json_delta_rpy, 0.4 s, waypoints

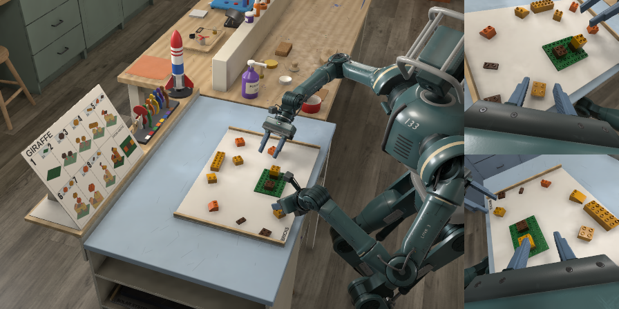R 492 -190 93, 48 59 -65, 78 -63 0, 48. L 481 49 66, 31 -65 -70, -90 -43 0, 48. Base. Camera 785 1240 1221, -9 -78 -62, -99 10 2

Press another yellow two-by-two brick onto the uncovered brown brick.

{"right": {"position": {"x": 76.7, "y": -47.1, "z": -24.4}, "rotation": {"roll": 1.2, "pitch": -1.2, "yaw": -27.5}}, "left": {"position": {"x": 0.0, "y": 0.0, "z": -0.1}}, "base": {"forward": -0.2, "left": -0.1, "turn_left": 0.0}}
